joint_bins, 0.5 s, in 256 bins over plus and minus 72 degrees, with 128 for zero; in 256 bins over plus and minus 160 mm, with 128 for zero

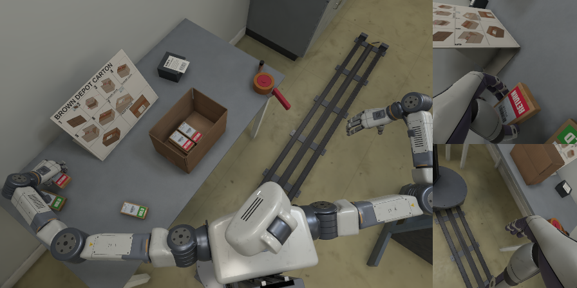R joints 33 95 -18 86 121 -100 -76, 379 -546 234, -4 -17 -98, 23 96 -17, 96, tips 15 -12 123, 21 106 124, 4 107 125, -12 107 122, -28 104 102. L joints 63 83 -70 45 127 -68 -95, 458 734 73, 13 21 -97, -74 67 5, 51, tips 15 -11 124, 24 -78 125, 6 -78 125, -10 -41 59, -21 -41 53. Torso joints 609. Base. Camera 8 160 1227, 39 -10 -92, -17 -98 3

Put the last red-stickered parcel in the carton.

128 129 127 128 129 128 128 255 128 128 128 128 128 128 128 128 128 128 128 128 128 128 128 127 132 128 136 128 130 132 98 128 128 128 128 128 128 128 128 128 127 127 127 128 127 126 128 128 128 128
